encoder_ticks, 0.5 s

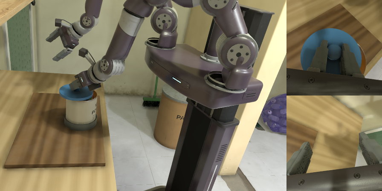R joints 37 28 27 115 1 -35 125, 436 -470 253, 57 -43 -70, 11 -80 58, 94. L joints -40 35 45 85 144 37 12, 405 -201 197, 30 -71 -64, -92 -39 0, 28. Torso joints 823. Base. Camera 667 661 632, -50 -75 -45, -86 48 15
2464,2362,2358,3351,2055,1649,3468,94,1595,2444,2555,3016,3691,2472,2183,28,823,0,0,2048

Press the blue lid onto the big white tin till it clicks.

2464,2362,2357,3351,2055,1650,3468,94,1557,2425,2577,3039,3750,2488,2149,0,823,0,0,2048
